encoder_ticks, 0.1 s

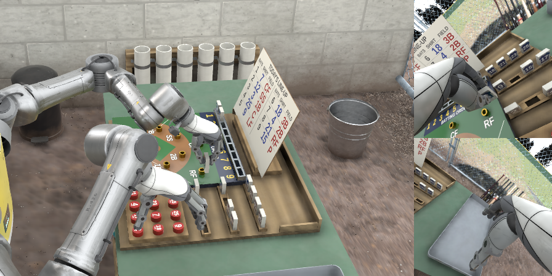R joints 82 88 -35 110 -88 97 -135, 494 -301 1190, 0 0 -100, 100 0 0, 104, tips 9 -10 133, 25 112 135, 7 113 135, -11 113 131. L joints 71 57 -60 119 52 -86 74, 672 171 974, 3 2 -100, -100 0 -3, 7, tips 17 -39 134, 25 -61 136, 7 -62 135, -11 -45 61. Torso joints 619. Base. Camera 363 -1216 2039, 18 80 -57, 98 -18 5
2986,3046,1647,3304,1047,3151,506,104,9,-10,133,25,112,135,7,113,135,-11,113,131,2856,2702,1365,3402,2639,1075,2894,7,17,-39,134,25,-61,136,7,-62,135,-11,-45,61,619,0,0,2048

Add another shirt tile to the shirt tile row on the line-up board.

2987,3046,1647,3304,1047,3153,506,104,9,-10,133,25,112,135,7,113,135,-11,113,131,2837,2760,1367,3373,2642,1140,2835,0,19,-59,126,23,-49,131,6,-53,130,-11,-46,61,618,0,0,2048
